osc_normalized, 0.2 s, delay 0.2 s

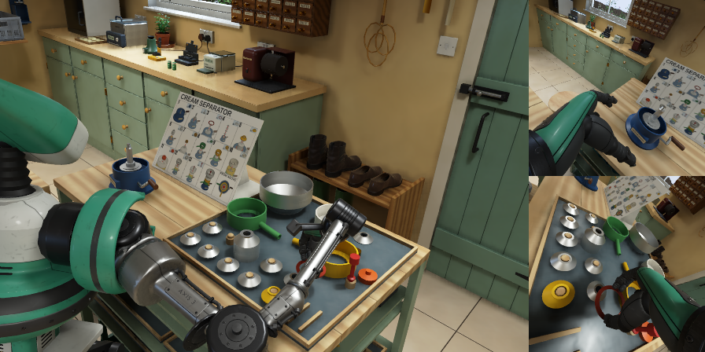R 286 -569 84, 0 1 -100, 92 40 0, 52, tips 15 13 125, 24 79 126, 6 81 126, -10 42 59, -21 40 54. L 577 242 171, 25 -78 -57, -95 -31 1, 96, tips 15 12 123, 23 -106 124, 6 -106 125, -10 -40 66, -21 -39 60. Base. Camera -562 -569 738, 88 13 -45, 17 -98 5

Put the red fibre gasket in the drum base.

[0.126, 0.204, 0.058, 0.000, 0.000, 0.000, 0.22, -0.001, 0.012, -0.006, 0.001, -0.012, -0.004, 0.000, -0.006, 0.000, -0.006, -0.001, -0.005, 0.000, -0.001, -0.006, 0.000, 0.000, 0.000, 0.000, 0.000, 0.000, -1.00, 0.000, 0.000, 0.000, 0.000, 0.000, 0.000, 0.000, 0.000, 0.000, 0.000, 0.000, 0.000, 0.000, 0.000, 0.000, 0.000, 0.000, 0.000]
